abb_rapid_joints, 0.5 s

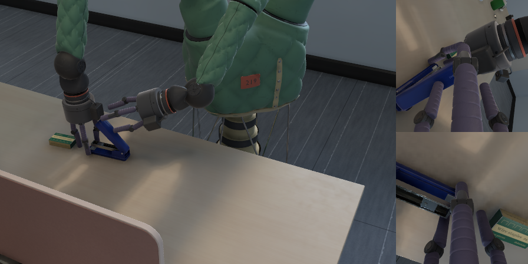R joints 62 20 24 99 -16 21 -68, 259 -563 15, 4 5 -100, 34 -94 -4, 43. L joints -46 71 32 51 84 49 -51, 311 -497 120, -39 -85 -36, -24 -29 93, 59. Torso joints 212. Camera 1440 -636 840, -78 26 -57, 32 95 0
T_ROB_R: MoveAbsJ [61.9,20.4,23.6,99.2,-16.1,21.2,-68.0], vmax, fine, tool0;
T_ROB_R: g_MoveTo 42.9;
T_ROB_L: MoveAbsJ [-45.8,71.0,31.7,51.5,83.9,48.7,-51.3], vmax, fine, tool0;
T_ROB_L: g_MoveTo 58.5;
Set_torso [212.0];

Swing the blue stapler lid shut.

T_ROB_R: MoveAbsJ [61.9,20.6,23.7,99.1,-16.1,21.1,-68.1], vmax, fine, tool0;
T_ROB_R: g_MoveTo 33.1;
T_ROB_L: MoveAbsJ [-45.8,71.5,32.4,50.8,85.8,49.3,-53.0], vmax, fine, tool0;
